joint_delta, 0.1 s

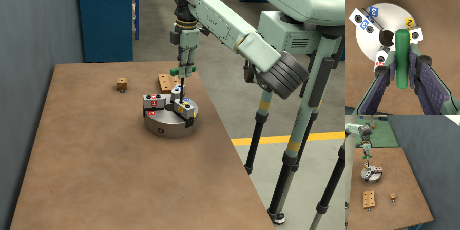R joints -77 109 52 123 51 108 105, 523 43 1060, 0 0 -100, -27 96 0, 17. Torso joints 618. Base. Camera 745 1013 1544, -16 -82 -55, -99 16 5

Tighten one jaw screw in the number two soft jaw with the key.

R512485492503509513795483 B500500500
